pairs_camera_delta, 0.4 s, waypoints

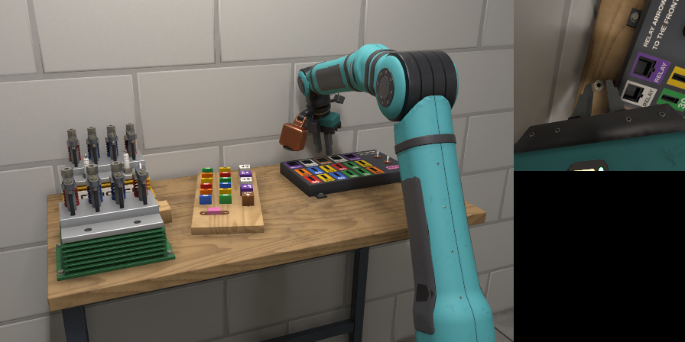R 202 -66 1560, 17 84 52, 77 21 -60, 25. Base. Camera 531, 0 -94 -35

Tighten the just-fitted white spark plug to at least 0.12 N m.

position x=-1 y=+21 z=+10 rotation rx=+0.0 ry=+0.1 rz=+0.0 | base forward=+0 left=+0 turn_left=+0.0
